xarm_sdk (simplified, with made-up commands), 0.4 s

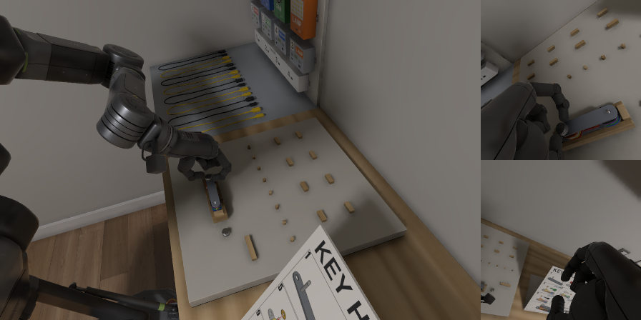R 298 46 563, 0 0 -100, 100 0 0, 11, tips 18 29 106, 17 65 108, 6 44 74, -10 40 66, -21 39 60. L 351 216 68, 0 0 -100, -90 -43 0, 2, tips 7 -35 106, 29 -59 108, 7 -45 70, -10 -42 62, -22 -41 56. Base. Camera 472 -204 533, -8 71 -70, 99 -1 -12
right.set_servo_cartesian([298.1, 46.5, 562.7, -179.9, 0.3, 90.0])
right.set_gripper_position(98)
right.move_thumb(17.6, 28.5, 106.4)
right.move_index(17.4, 65.3, 107.7)
right.move_middle(6.1, 43.8, 74.2)
right.move_ring(-10.2, 40.0, 66.3)
right.move_little(-21.0, 39.1, 60.0)
left.set_servo_cartesian([351.3, 215.6, 67.6, 179.9, 0.0, -64.5])
left.set_gripper_position(14)
left.move_thumb(7.4, -35.0, 106.3)
left.move_index(28.8, -58.5, 107.8)
left.move_middle(6.7, -44.6, 69.6)
left.move_ring(-9.8, -41.6, 62.4)
left.move_little(-21.9, -40.6, 56.1)
base.move(0.0, 0.0, 0.0)

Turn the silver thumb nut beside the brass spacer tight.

right.set_servo_cartesian([298.0, 46.0, 562.8, -179.9, 0.2, 90.0])
right.set_gripper_position(99)
right.move_thumb(17.8, 27.8, 106.5)
right.move_index(17.3, 65.4, 107.7)
right.move_middle(6.1, 43.9, 74.8)
right.move_ring(-10.3, 40.8, 65.9)
right.move_little(-20.4, 38.8, 59.9)
left.set_servo_cartesian([351.4, 215.3, 67.8, 179.9, 0.0, -64.5])
left.set_gripper_position(70)
left.move_thumb(18.8, -31.2, 105.9)
left.move_index(17.5, -63.3, 107.7)
left.move_middle(6.7, -44.6, 68.8)
left.move_ring(-9.9, -41.6, 62.6)
left.move_little(-20.9, -40.8, 55.2)
base.move(0.0, -0.1, 0.0)
